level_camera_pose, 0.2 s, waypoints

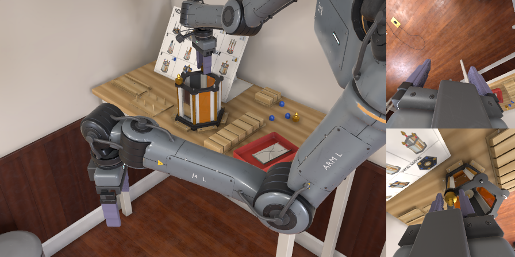R 21 744 1423, 0 100 0, 44 0 -90, 40. L -182 671 658, 0 100 0, 5 0 100, 94. Base. Camera 917, -2 58 81, 100 3 0
R505686606500600500544500410040 L455668415500600500505500600094 B500500500

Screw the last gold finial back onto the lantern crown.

R505680606500600500588500452040 L454668415
